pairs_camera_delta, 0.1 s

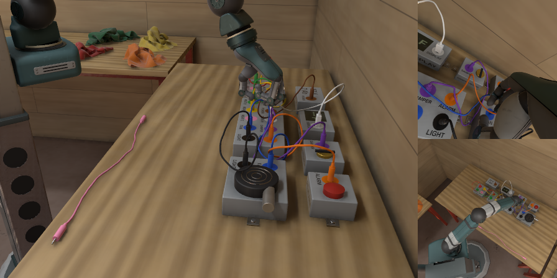R 109 -78 857, -15 84 51, 87 36 -33, 11, tips 18 29 107, 17 65 108, 6 43 74. Base. Camera 481, 0 -89 -46

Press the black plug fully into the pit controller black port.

position x=-2 y=-4 z=+8 rotation rx=+2.5 ry=+14.3 rz=-3.0 thumb thumb_x=+0 thumb_y=+0 thumb_z=+0 index index_x=+0 index_y=+0 index_z=+0 middle middle_x=+0 middle_y=+0 middle_z=+0 | base forward=+0 left=+0 turn_left=+0.0
